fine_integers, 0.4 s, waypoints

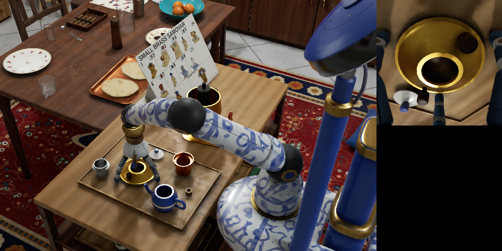R 553 47 21, 0 0 -100, 100 0 0, 142, tips 0 -81 147, 71 41 147, -71 41 147. Base. Camera -138 959 1209, 36 -67 -65, -88 -48 0
55286,4691,2143,-22215,-22196,-30,14210,0,-8115,14675,7067,4090,14672,-7054,4064,14691,0,0,0

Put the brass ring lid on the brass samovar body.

55293,4690,2141,-22216,-22192,-36,12043,0,-6727,14692,5868,3418,14702,-5890,3413,14707,-10,5,1
